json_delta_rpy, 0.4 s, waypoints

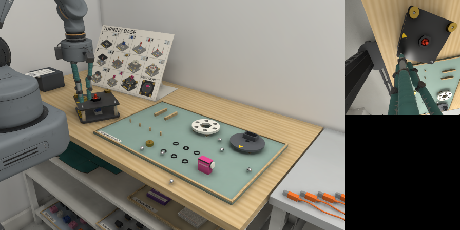R 395 235 908, 0 0 -100, 84 54 0, 23. Camera -171 -648 1319, 69 58 -43, 64 -77 1

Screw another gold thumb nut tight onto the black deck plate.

{"arm": {"position": {"x": -0.9, "y": 12.2, "z": -16.6}, "rotation": {"roll": 0.3, "pitch": -0.2, "yaw": 6.0}, "grip": 0.00}}
